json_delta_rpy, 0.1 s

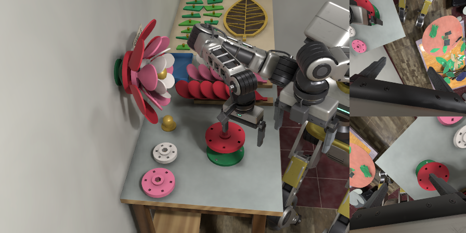R 317 -201 211, 0 1 -100, 11 -99 -1, 110. L 403 17 425, 0 0 -100, 0 100 0, 110. Base. Camera 1003 251 1086, -49 -54 -69, -67 74 -10

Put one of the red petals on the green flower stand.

{"base": {"forward": 0.0, "left": 0.0, "turn_left": -3.6}}
